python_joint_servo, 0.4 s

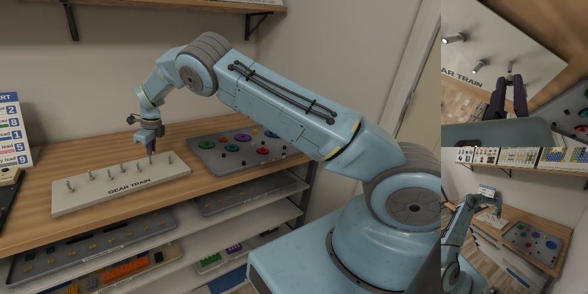R joints -38 62 -29 63 15 68 119, 677 289 80, 7 7 -100, 74 -67 0, 14. Torso joints 522. Camera -67 413 455, 79 -42 -45, -47 -88 1
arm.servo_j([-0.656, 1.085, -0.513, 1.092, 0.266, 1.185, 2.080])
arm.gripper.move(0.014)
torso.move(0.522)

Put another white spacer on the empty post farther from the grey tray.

arm.servo_j([-0.651, 1.118, -0.513, 1.038, 0.262, 1.203, 2.091])
arm.gripper.move(0.000)
